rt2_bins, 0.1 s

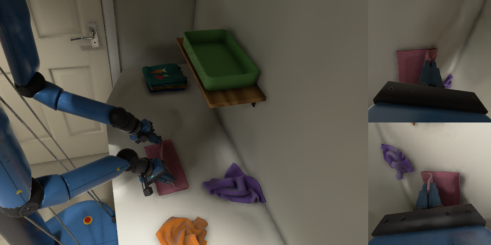R 472 -75 862, 67 3 -75, -75 -3 -67, 7. L 466 131 861, 66 3 -75, 75 2 66, 4. Base. Camera 304 -658 1759, 24 68 -70, 96 -27 7

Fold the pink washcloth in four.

0 125 127 123 129 123 129 255 124 128 124 128 122 130 245 128 128 128
